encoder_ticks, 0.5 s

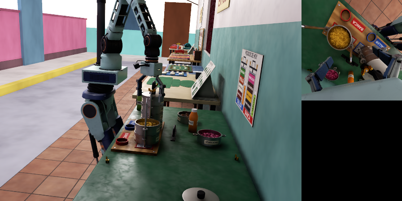R joints 52 29 3 111 -2 40 79, 326 -348 210, 0 0 -100, -80 60 0, 138. Torso joints 422. Base. Camera 496 -1684 548, -12 96 -25, 99 14 5
2639,2378,2080,3309,2022,2505,2952,138,422,0,0,2048

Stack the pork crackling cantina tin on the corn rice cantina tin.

2530,2227,2104,3436,2029,2532,3043,138,422,0,0,2048
